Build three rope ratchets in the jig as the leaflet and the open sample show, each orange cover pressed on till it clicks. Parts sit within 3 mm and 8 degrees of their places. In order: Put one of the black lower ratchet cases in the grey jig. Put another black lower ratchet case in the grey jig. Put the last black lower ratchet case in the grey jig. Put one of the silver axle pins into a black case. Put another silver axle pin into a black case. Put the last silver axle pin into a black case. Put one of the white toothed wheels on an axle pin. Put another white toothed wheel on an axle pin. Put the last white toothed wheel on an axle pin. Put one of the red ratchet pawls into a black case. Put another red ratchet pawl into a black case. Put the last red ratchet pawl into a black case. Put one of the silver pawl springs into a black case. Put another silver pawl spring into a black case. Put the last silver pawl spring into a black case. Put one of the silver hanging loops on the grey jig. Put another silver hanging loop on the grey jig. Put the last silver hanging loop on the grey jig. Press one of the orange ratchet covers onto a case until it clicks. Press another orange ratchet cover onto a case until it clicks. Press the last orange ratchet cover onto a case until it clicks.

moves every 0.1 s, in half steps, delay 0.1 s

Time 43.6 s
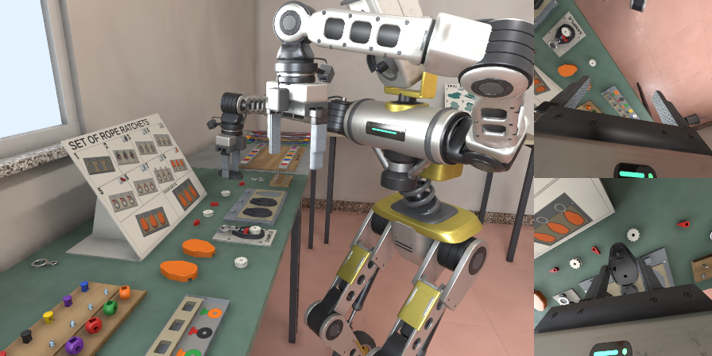C519 R473587514493600503537500593049e507541580 L510544402500600500553500415110e576502377

R555504377499452502500e431460423
R551506375499452502500e431460406
R544504371499452502500e433460394
R542506370499452502500e441464380
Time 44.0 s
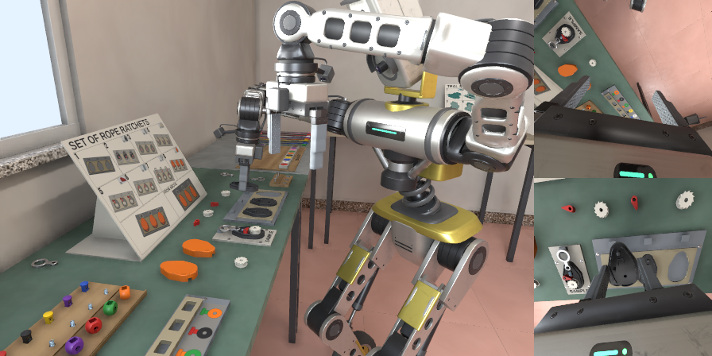C519 R484588489490599501503500600049e493533564 L510544402500600500553500415110e576502377

R542506370497452501500
R542506370497452501500
R541504369499452502500
R540504371499454502500
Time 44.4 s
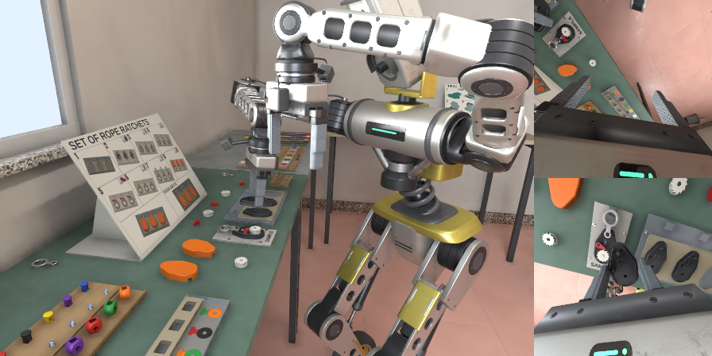C519 R493589462489599496468500595049e483527537 L510544402500600500553500415110e576502377

R540506376496456503500
R532506401497464501500e506494407
R522502432497476501500e508496436
R512500463497486501500
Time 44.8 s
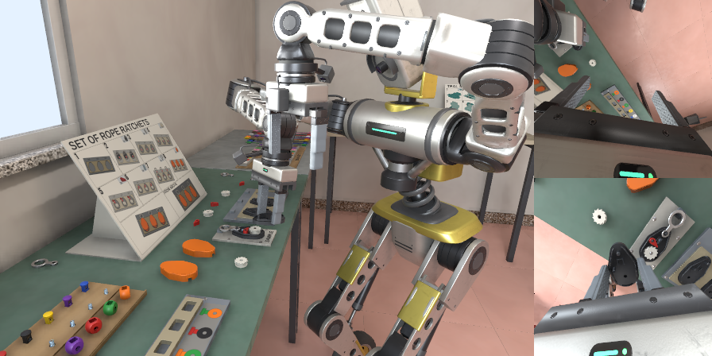C519 R500590439489599493442500582049e482526512 L510544402500600500553500415110e576502377

hold
hold
hold
B500500499
B500500493
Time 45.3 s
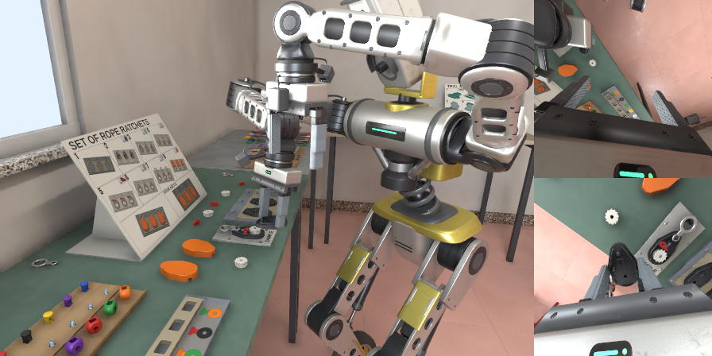C519 R501590436489599491439500579049e482526508 L510544402500600500553500415110e576502377

B500500483
B500500472
L499500502 B500500461
B500500451
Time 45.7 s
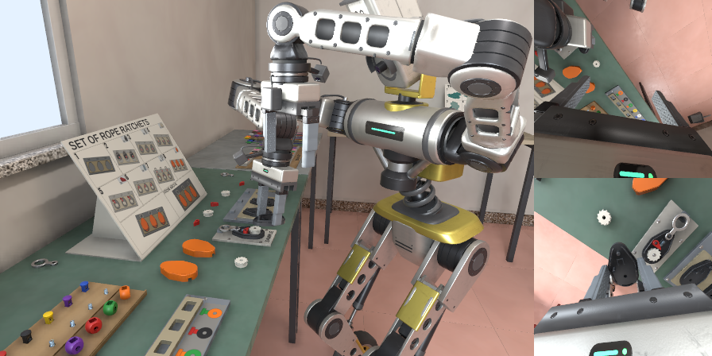C519 R499590442489599492444500583049e485526517 L506544407500600500548500412110e569502378

R499500502 L499500502 B500500443
L499500502 B500500436
L499500502 B500500430
B500500424
